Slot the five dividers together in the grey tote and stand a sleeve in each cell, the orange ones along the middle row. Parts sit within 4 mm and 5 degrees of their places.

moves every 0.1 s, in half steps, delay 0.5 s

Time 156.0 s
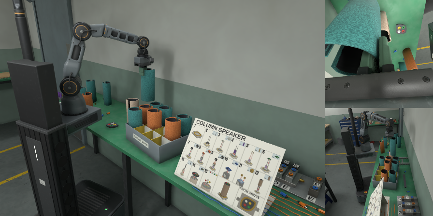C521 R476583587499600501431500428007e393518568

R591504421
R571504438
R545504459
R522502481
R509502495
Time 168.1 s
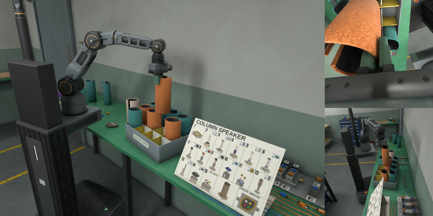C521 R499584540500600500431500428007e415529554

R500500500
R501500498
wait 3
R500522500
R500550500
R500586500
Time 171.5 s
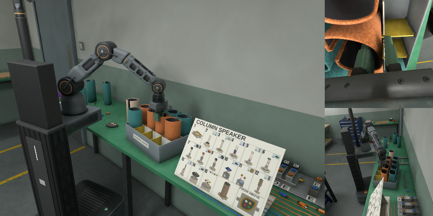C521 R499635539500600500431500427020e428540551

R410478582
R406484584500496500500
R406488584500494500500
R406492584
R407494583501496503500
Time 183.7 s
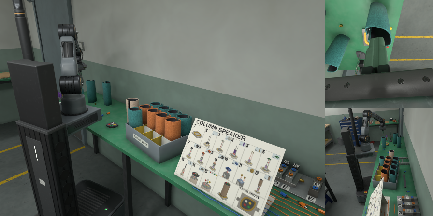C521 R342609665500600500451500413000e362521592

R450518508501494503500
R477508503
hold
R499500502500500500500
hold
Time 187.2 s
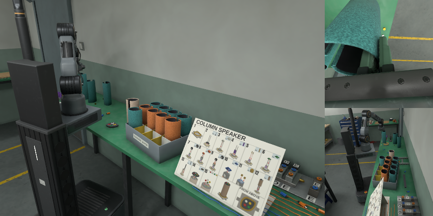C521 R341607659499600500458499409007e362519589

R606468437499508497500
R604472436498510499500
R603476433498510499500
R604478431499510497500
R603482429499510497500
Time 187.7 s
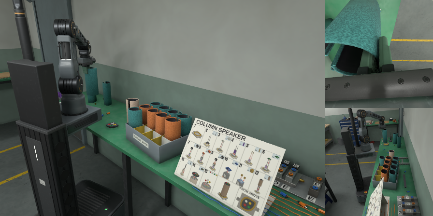C521 R367593645499600500454500411007e370514567

R602486426501510498500
R602488422498510499500
R599490420498508499500
R597490419499508497500
R596492416499510497500
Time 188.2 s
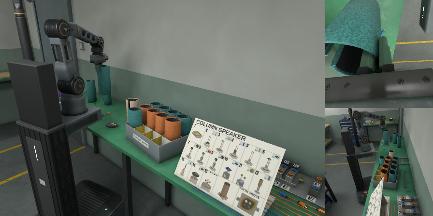C521 R396586627499600500446500416007e367515551

R596494412498510499500
R594496411498510499500
R590498409499510497500
R587498406499508497500
R586500403498506499500
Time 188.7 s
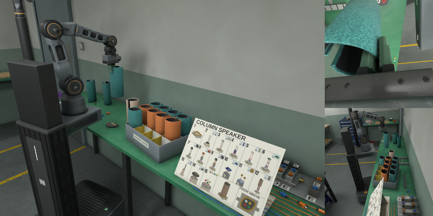C521 R423583605499600501439500421007e359516551

R586500403498506499500
R583500402
R580502398
R578502397
R577502395
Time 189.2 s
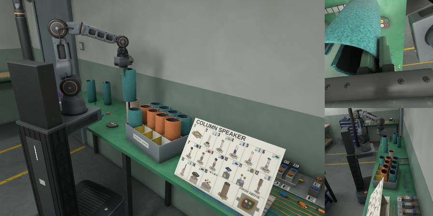C521 R447582580499600501432500426007e365514560

R575502394
R574504393
R572504392
R572504392
R569504393
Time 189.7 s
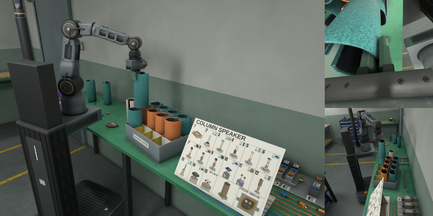C521 R469582553499600501431500428007e384515561

R564506400
R549508423
R534508450
R517506477
hold
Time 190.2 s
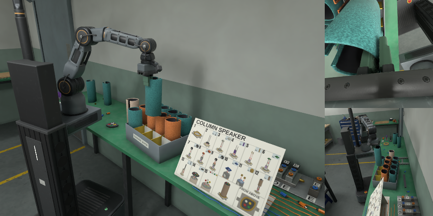C521 R488583524499600501431500428007e406523551

R501500498500502500500
hold
hold
hold
hold
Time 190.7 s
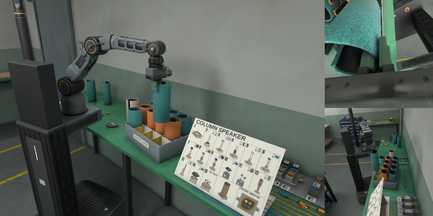C521 R498584509500600500431500428007e419534541

R500522500
R500550500
R499586502
R501612503501500498500
R499614502
R500602500
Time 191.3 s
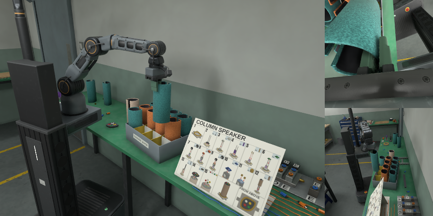C521 R498584509500600500430500428007e419535541

R500600500
R500604500
R500602500
R500590500
R500558500
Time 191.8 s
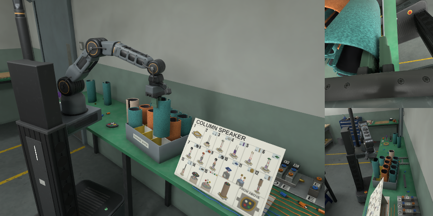C521 R498608509500600501430501428007e421537540

R499528502500500500513
R497510501
hold
hold
hold
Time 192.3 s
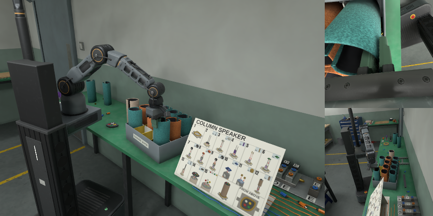C521 R498636509500600501430501428007e428545537

hold
hold
hold
R500480500
R500458500500500500514
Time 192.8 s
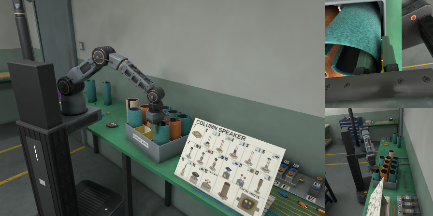C521 R497640509500600501430501428019e429547537

R498440504
R495432511500498500500
R486436535500496500500
R473446563500494500500
R464460587500488500500
R457472603500480500500
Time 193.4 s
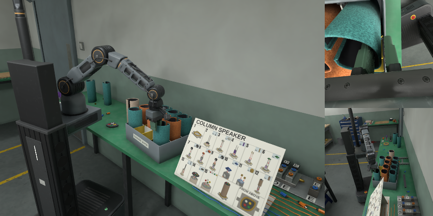C521 R497635509500600501430501428020e428545537

R452482610500472500500
R450486613502468501500
R452492614501464503500
R452496614499462502500
R452498614500460500500
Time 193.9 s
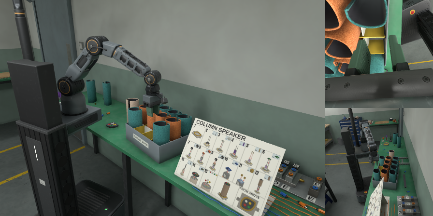C521 R492620522501600500434501424034e419533546

R449498615502460501500
R452500614502462501500
R452502614502462501500
R452502614502460501500
R452500614502460501500
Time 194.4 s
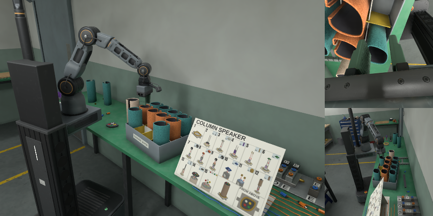C521 R478616553500600500460500408034e405522559

R452500614502460501500
R451500616500460500500
R452500614500462500500
R452500614502462501500
R452500614502460501500
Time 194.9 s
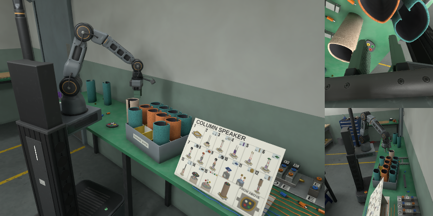C521 R464616584500600500497500400034e396518567

R451502616502460501500
R453502617502462501500
R453502617502462501500
R453500617500466500500
R452500614500472500500
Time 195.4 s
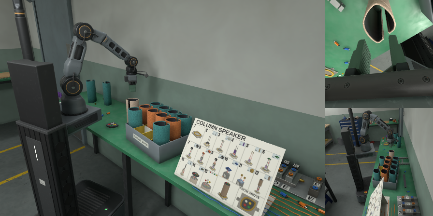C521 R451616615500600500533500406034e392518576

R452502614502480501500
R455502607502486501500
R467502582
R479502554
R490502526
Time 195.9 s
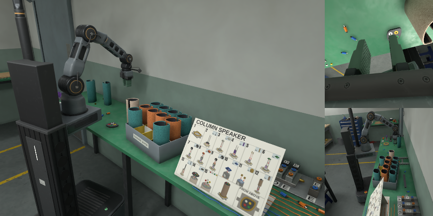C521 R437616646500600500564500423034e392522589

R498502510
R499500502500498500500
R500500500
hold
hold
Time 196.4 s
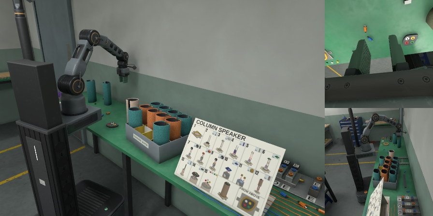C521 R427616670500600500572500430034e392529602

hold
hold
R500502500
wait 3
B500500504
B502500517
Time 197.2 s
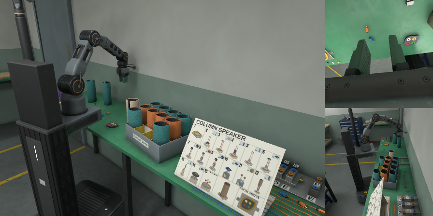C521 R426616671500600500572500431034e392529603

B504500535
B506500551
R497500501 B507500561
B507500564
B506500561
B506500552
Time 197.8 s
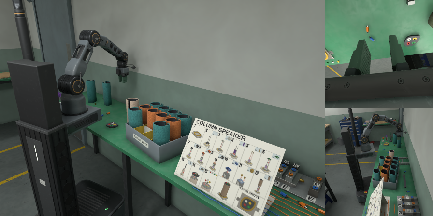C521 R424616672500600500574500432034e391529604

B505500540
B503500522
B504500508
R504498498 B515500503
B531500508
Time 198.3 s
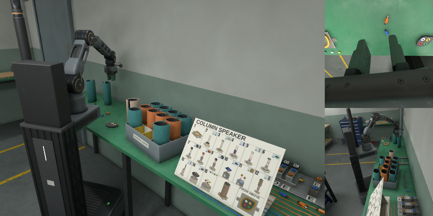C521 R397617686500600500587500450034e379529611

B543501514
R499504504 B546501516
B540501513
B527500508
hold
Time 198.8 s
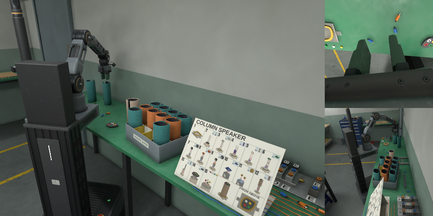C521 R386616691500600501590500457034e375529616

hold
hold
hold
R501504504
R503512506
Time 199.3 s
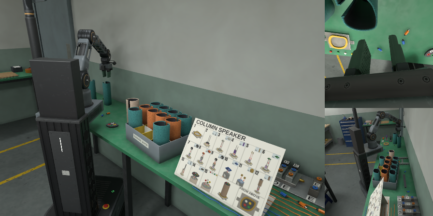C521 R383617714500600500592500462034e375529638

R505528514
R510554527499502501500
R512572530499504501500
R508576520
R503568506500502500466
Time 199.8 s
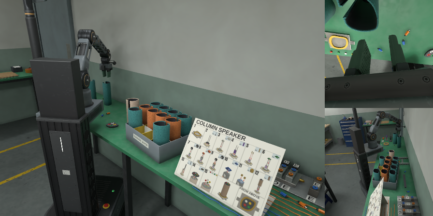C521 R383617714500600500592500462034e375529638

R500554500
R500540500
R500520500
hold
hold
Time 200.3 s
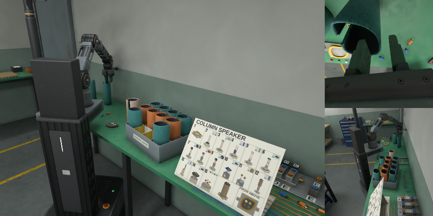C521 R385632720499600499592500460034e377538647

hold
hold
hold
hold
hold
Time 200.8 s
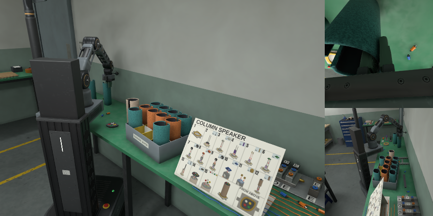C521 R385641719499600499591500460007e377542651

R499498501
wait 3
R500482497
R500460497
R503434494
R506414489500504500500
R512406478500510500500
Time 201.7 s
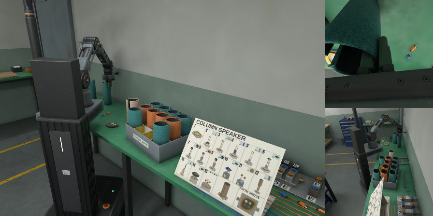C521 R385641720499600499591500460006e377542651

R517408466500514500500
R523414455500516500500
R528420445500520500500
R534424431500526500500
R539430420500532500500
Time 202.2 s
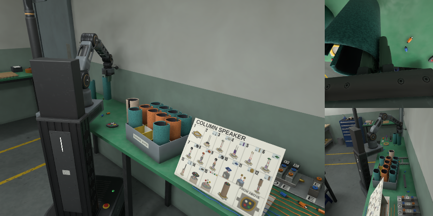C521 R386625718499600499591500458006e377535645

R547436407500534500500
R551444397497536500500
R552454393497536500500
R554460389500538500500
R554468386500538500500
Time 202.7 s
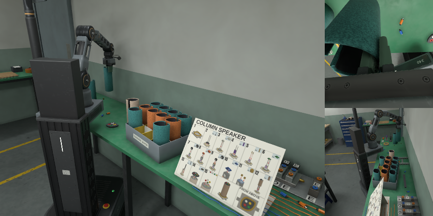C521 R393602703499600500580501440006e377523627

R554474383499538499500
R554480383499538499500
R553484382499538501500
R553486379499538501500
R553490379499538499500
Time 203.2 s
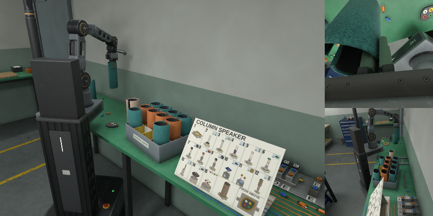C521 R408588674499600501555501417006e375515602

R551494378499538499500
R550498376499540499500
R550500376497540500500
R548500378497538500500
R550502376499536499500
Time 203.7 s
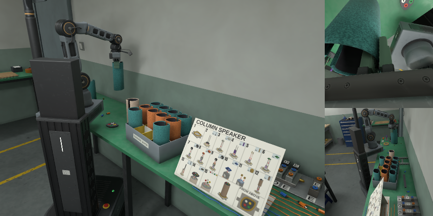C521 R422583642498600501522501402006e364515585

R548502375499532499500
R548502375497526500500
R550502376497518500500
R550502376499510499500
R547504382499504499500
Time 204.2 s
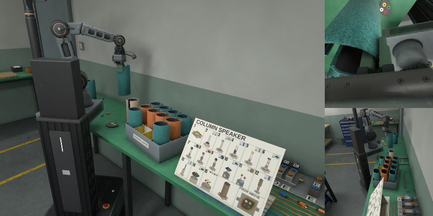C521 R436583608499600501485501401006e355516587

R537504409
R525504440
R513502470
hold
hold
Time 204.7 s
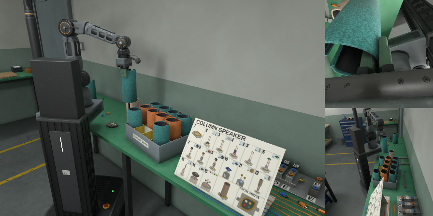C521 R449583575499600501468501405006e366514592

hold
hold
hold
R500502500
hold
hold
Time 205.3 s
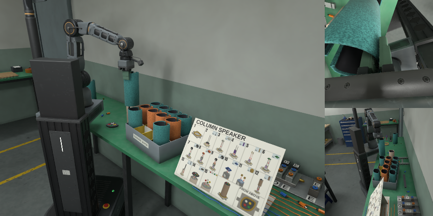C521 R453584564500600500468500405006e375514590

hold
R516496485
R533494465500504500500
R550490443500520500500
R558488427500538500500
R556500429500544500500
R546518441500542500500
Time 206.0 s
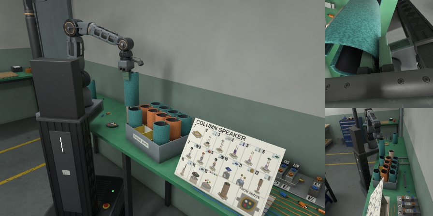C521 R454584563500600500468500405006e375514590

R529542461499530499500
R514568480499516499500
R504598493
R501616499501502499500
R500608500
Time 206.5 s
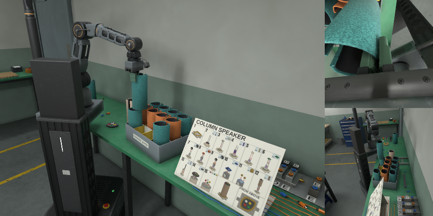C521 R467583547499600501443500418006e390517582

R499592501
R499594501
R500602500
R500598500
R499584501
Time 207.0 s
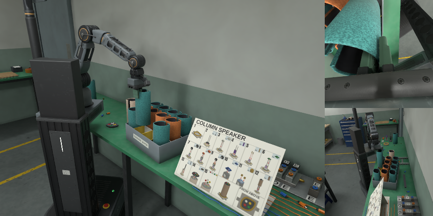C521 R470608542500600501434501425006e400522577

R499554501
R500526500500500500513
R500508500
hold
hold
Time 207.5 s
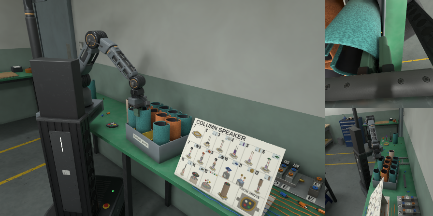C521 R470634543500600501434501425006e411529571

hold
hold
hold
hold
hold
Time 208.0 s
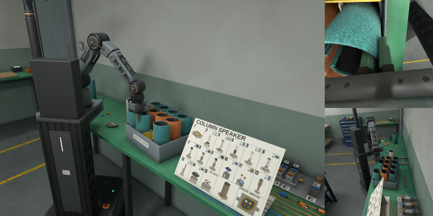C521 R470640543500600501434501425011e414532569

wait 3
R499478501
R499456501500500500514
R499440504
R496432513
R484436538
R469448566
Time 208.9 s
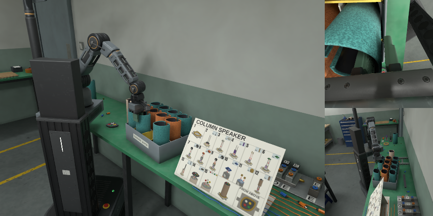C521 R470640543500600501434501425019e414532569

R459460590
R453470607
R449478614500500500500
R447484615
R447490612
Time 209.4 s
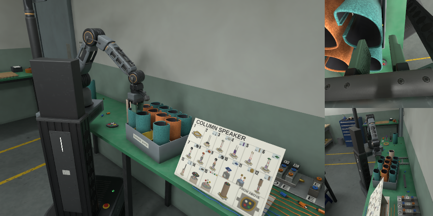C521 R468624547500600501434501425033e406525575

R445494612
R443496614
R443496614
R442498612501498501500
R439500609
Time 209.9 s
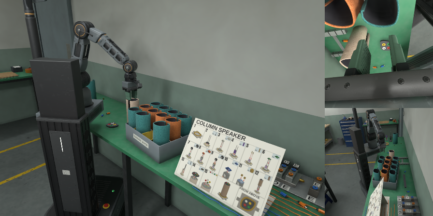C521 R455616575500600500434500425033e388516588

R436500609501492501500
R436502609501486501500
R433502609501480501500
R432502608503476500500
R428502606503472500500
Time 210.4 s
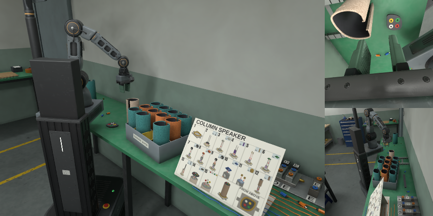C521 R440615605500600500435500424033e373514592

R426500605501470501500
R425500604501470501500
R422502601501472501500
R419502598501472501500
R419502598501470501500
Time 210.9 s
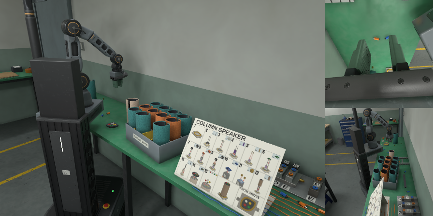C521 R422615635500600500446500416033e369514591

R418502596501470501500
R415502596501470501500
R414502595501470501500
R412504594501470501500
R411504592501470501500
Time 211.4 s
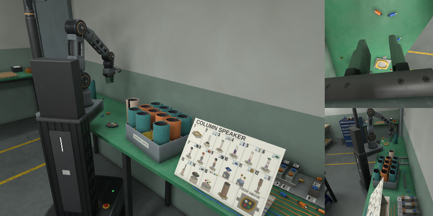C521 R400615662500600499471499404033e373515599

R410502591501470501500
R408502589501472501500
R407502588501474501500
R407504588500478500500
R405504586500484500500
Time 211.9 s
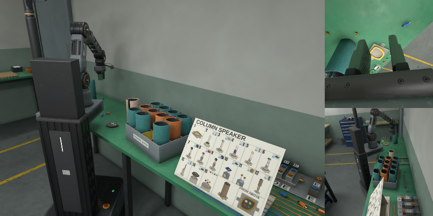C521 R377615687500600499499499400033e372518617

R407504585501492501500
R413504579501496501500
R433504560
R456504540
R478502521
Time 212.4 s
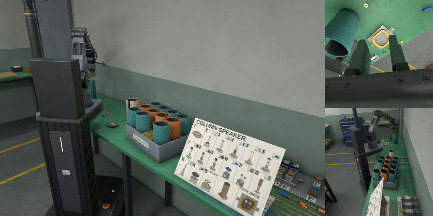C521 R352616711500600499524499403033e364528636

hold
hold
hold
R508514503
R518532505
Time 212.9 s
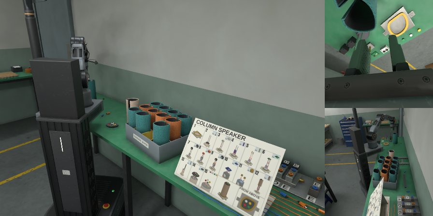C521 R332616729500600499528499404033e354543650

R528554506
R532572505500498500500
R523576503
R508568500500498500466
R501554501
